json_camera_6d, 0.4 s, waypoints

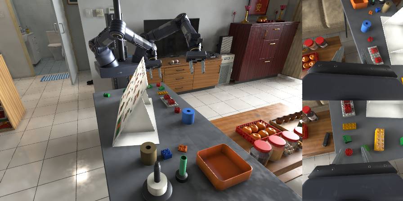R 33 -170 1206, 16 97 -19, -97 12 -20, 54. L 267 -169 963, 2 95 -32, -100 2 0, 54. Base. Camera 483, -2 -88 -47
{"right": {"position": [0.033, -0.170, 1.206], "rotation": [0.167, -0.218, -0.961, -0.973, 0.121, -0.197], "gripper": 0.054}, "left": {"position": [0.267, -0.169, 0.963], "rotation": [-0.006, -0.315, -0.949, -1.000, 0.020, 0.000], "gripper": 0.054}, "base": [0.000, 0.000, 0.000]}

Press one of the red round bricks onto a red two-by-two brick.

{"right": {"position": [0.052, -0.157, 1.218], "rotation": [0.100, -0.212, -0.972, -0.989, 0.088, -0.121], "gripper": 0.054}, "left": {"position": [0.265, -0.168, 0.963], "rotation": [0.001, -0.304, -0.953, -1.000, 0.026, -0.009], "gripper": 0.054}, "base": [0.000, 0.000, -0.001]}
